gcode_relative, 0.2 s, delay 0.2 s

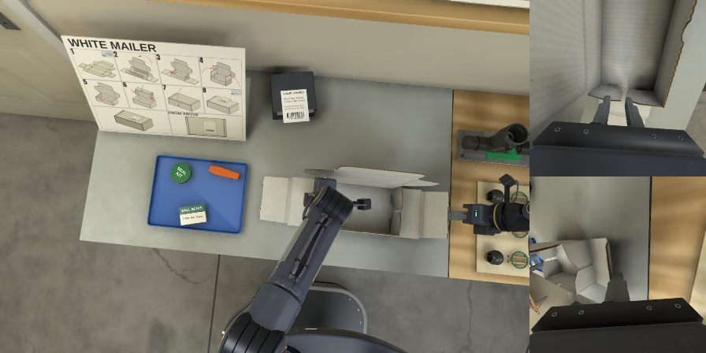R 522 -261 61, 1 54 -84, -1 -84 -54, 0. L 535 84 77, 17 0 -99, -99 2 -17, 26. Base. Camera 427 214 1078, 15 1 -99, 9 -100 0

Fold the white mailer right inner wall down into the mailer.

T1 G91 G1 X0.8 Y7.2 Z2.8 A8.0 B-0.2 C-0.1 S54.2
T2 G91 G1 X0.0 Y0.0 Z0.0 A0.0 B0.0 C0.0 S28.0
